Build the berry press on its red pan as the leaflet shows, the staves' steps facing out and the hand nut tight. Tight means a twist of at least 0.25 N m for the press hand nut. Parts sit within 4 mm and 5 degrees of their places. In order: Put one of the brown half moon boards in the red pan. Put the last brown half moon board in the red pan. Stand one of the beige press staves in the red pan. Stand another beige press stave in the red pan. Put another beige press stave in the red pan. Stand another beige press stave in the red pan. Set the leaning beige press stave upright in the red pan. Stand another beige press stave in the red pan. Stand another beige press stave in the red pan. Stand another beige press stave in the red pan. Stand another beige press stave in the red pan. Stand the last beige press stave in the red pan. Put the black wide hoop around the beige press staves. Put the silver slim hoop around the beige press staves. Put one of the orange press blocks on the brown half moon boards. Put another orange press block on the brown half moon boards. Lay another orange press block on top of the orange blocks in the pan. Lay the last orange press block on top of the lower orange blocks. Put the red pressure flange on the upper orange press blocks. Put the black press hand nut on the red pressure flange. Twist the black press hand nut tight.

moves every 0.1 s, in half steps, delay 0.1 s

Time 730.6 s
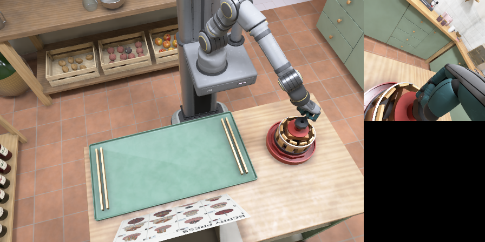C557 R604735395500600500591500458000t518537568i515540604m505536563e536655461

R492500456499488498500
R484502459500488500500i499502501
R478500466500488500500i500498499
R472500472500488500500i500496499
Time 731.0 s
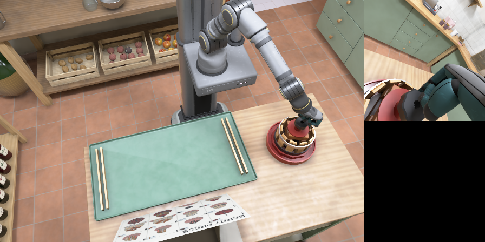C557 R604735389500600500593500464000t518537568i513548607m505536563e537657455

R466500479500488500500i500496499
R462500489500486500500i501494498
R460500496500486500500i501493498
R460500507500486500500
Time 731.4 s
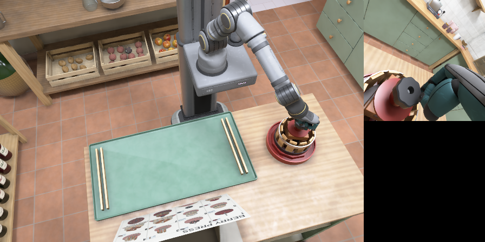C557 R599735385500600499596500471000t518537568i513547606m505536563e536659453

R463500516502486499500i501493498
R470500529502486499500i501493498
R477500535500486500500
R486500537501486502500i500498499
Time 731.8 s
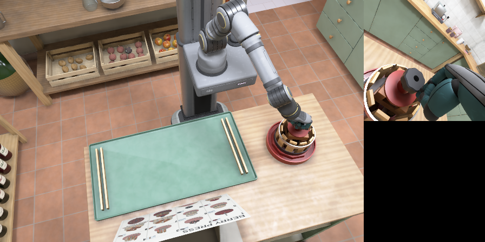C557 R593735387501600500598499478000t518537568i515538604m505536563e533658453

R493500537501486502500i500499500
R503502535501486502500i500501500
R509502535502488499500i499504502
R517502532500488500500i499505502
